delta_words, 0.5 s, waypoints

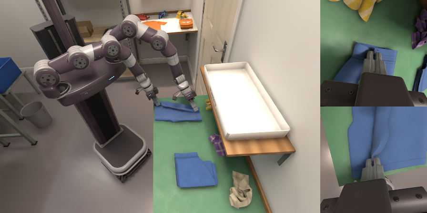R -77 864 833, 39 90 -18, 1 -21 -98, 3. L 170 864 766, 44 74 -51, 1 -58 -82, 4. Base. Camera 1653, -5 73 68, 100 7 0

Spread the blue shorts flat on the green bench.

R up 2 away 5 tipaway 2 open 16 L right 1 up 5 away 5 tipaway 0 open 19 B500500500
